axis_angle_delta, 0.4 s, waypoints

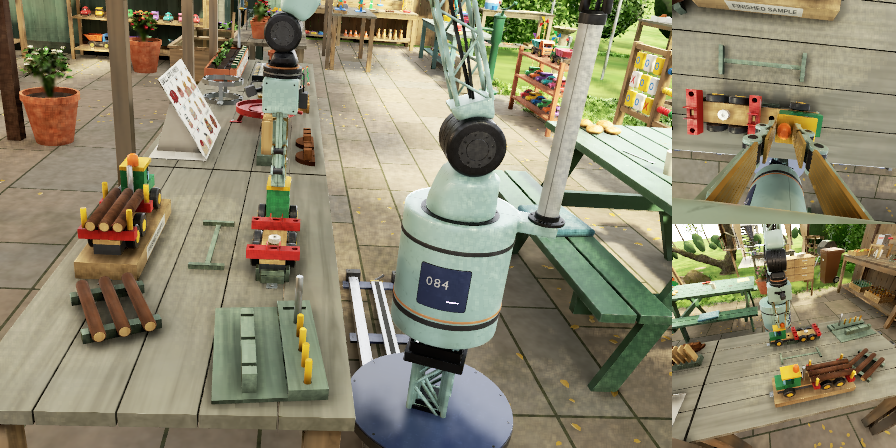R 175 -435 165, 0 0 -100, -94 -33 0, 35. Base. Camera 1509 122 667, -88 -26 -40, -32 95 7

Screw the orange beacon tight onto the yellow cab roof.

position: 0.0 0.0 0.0; rotation: 0.00 0.00 1.00 20.4
base: 0.0 0.0 0.0
